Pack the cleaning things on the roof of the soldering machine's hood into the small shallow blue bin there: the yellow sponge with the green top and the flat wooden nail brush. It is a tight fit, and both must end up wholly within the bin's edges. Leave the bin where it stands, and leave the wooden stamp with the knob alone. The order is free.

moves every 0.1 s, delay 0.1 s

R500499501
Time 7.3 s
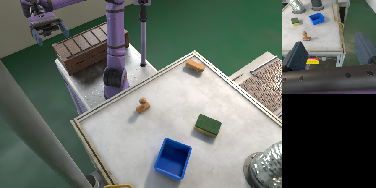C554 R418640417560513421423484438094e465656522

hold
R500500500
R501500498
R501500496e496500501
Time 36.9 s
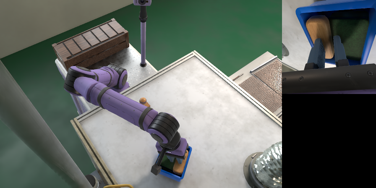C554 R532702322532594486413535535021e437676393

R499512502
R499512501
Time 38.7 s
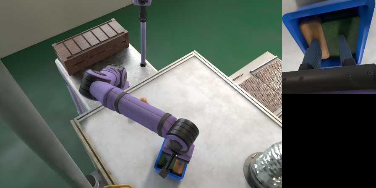C554 R530704323501600500407501538035e453678389

R499497501496500504500e504493507
R498485500490500505520e505486515
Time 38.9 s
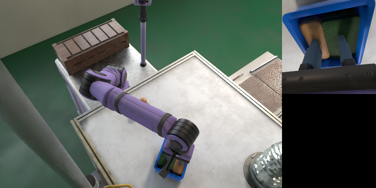C554 R530704322500600500407500538034e453678389

R496469502483500507500e506479524
R494459503478500509537e507474530
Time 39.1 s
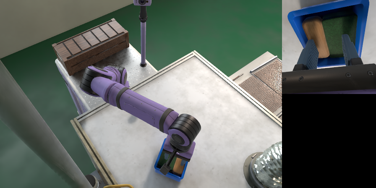C554 R529700322496599490408500538054e454675392

R493455504476500511500e507473535
R492457505476500510519
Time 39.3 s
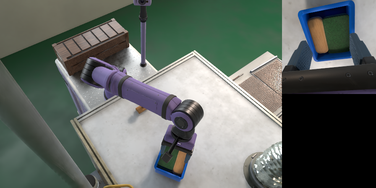C554 R528691322489596474407500538085e455669398

R493462506479500509500
R494471506484500507500
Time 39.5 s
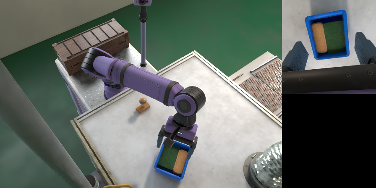C554 R527684323484591461407500538094e456664406

R496484504491500504500
hold
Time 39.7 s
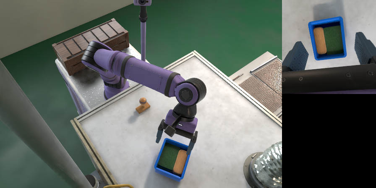C554 R526678324479584450407500538094e456660411

R500499501
hold
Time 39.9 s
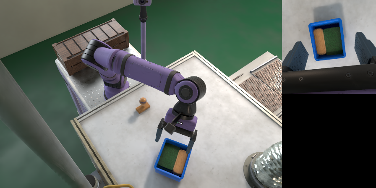C554 R525677324478583448408500538094e456660412

hold
hold
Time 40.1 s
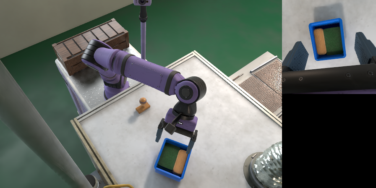C554 R525677324478583448407500538094e456660412

hold
hold
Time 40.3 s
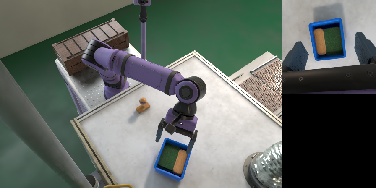C554 R525677324478583448407500538094e456660412

hold
hold
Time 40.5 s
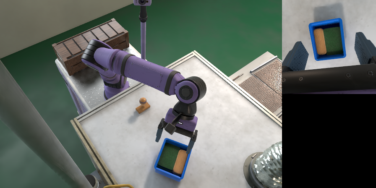C554 R525677324478583448407500538094e456660412

hold
hold
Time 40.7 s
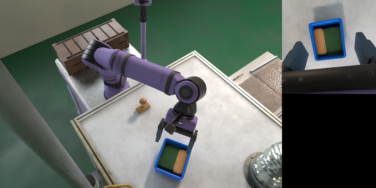C554 R525677324478583448407500538094e456660412

done
